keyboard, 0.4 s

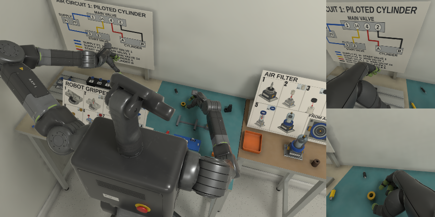R 140 1115 956, -59 77 25, 39 0 92, 23, tips 15 20 124, 15 73 125, 6 43 74, -10 40 66, -21 39 60. L -212 888 996, 57 81 13, 22 0 -98, 96, tips 15 12 123, 21 -106 124, 4 -106 125, -13 -107 122, -28 -104 102. Base. Camera 1159, 0 77 64, 100 0 0

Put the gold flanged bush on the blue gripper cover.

R> a3 f3 w3
